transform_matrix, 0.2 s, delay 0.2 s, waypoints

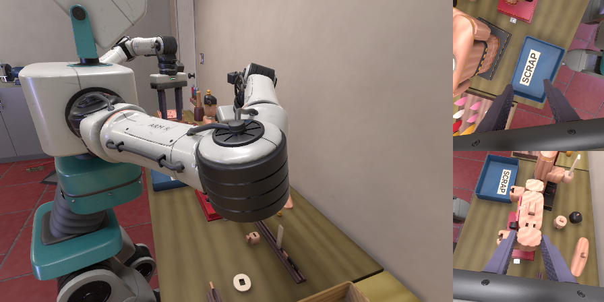R 375 -178 240, 14 56 -82, 97 -24 1, 46. L 328 150 255, 0 0 -100, -97 -24 0, 57. Base. Camera -1 -704 518, 52 75 -41, 83 -56 1
right matrix: 0.188 0.972 0.142 0.375 0.796 -0.235 0.558 -0.178 0.576 0.008 -0.817 0.240; gripper: 0.046
left matrix: 0.239 -0.971 0.002 0.328 -0.971 -0.239 0.003 0.150 -0.002 -0.003 -1.000 0.255; gripper: 0.057
base: 0.000 0.000 0.000

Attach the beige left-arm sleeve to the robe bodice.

right matrix: 0.189 0.972 0.140 0.375 0.794 -0.235 0.561 -0.178 0.578 0.005 -0.816 0.243; gripper: 0.057
left matrix: 0.238 -0.971 0.004 0.328 -0.971 -0.238 0.003 0.150 -0.002 -0.005 -1.000 0.255
